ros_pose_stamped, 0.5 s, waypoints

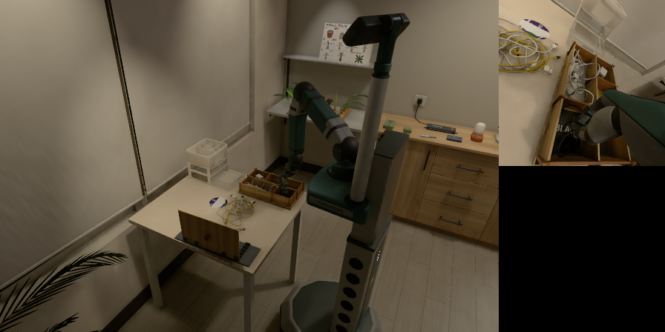R 410 -141 77, -24 9 -96, 89 -38 -26, 0, tips 14 42 124, 23 47 125, 4 48 125. Base. Camera -329 1239 1151, 50 -70 -51, -82 -58 0
pose: {position: {x: 0.4104, y: -0.1411, z: 0.0769}, orientation: {x: -0.826, y: -0.547, z: 0.077, w: 0.108}}
gripper: {position: 0.0000}
thumb: {thumb_x: 0.0142, thumb_y: 0.0423, thumb_z: 0.1242}
index: {index_x: 0.0234, index_y: 0.0471, index_z: 0.1246}
middle: {middle_x: 0.0042, middle_y: 0.0478, middle_z: 0.1252}
base: {forward: 0.0000, left: 0.0000, turn_left: 0.000}

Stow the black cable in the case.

pose: {position: {x: 0.4086, y: -0.1409, z: 0.0326}, orientation: {x: -0.840, y: -0.542, z: 0.012, w: 0.015}}
thumb: {thumb_x: 0.0174, thumb_y: 0.0613, thumb_z: 0.1162}
index: {index_x: 0.0207, index_y: 0.0391, index_z: 0.1214}
middle: {middle_x: 0.0049, middle_y: 0.0394, middle_z: 0.1208}
base: {forward: 0.0001, left: 0.0000, turn_left: 0.000}
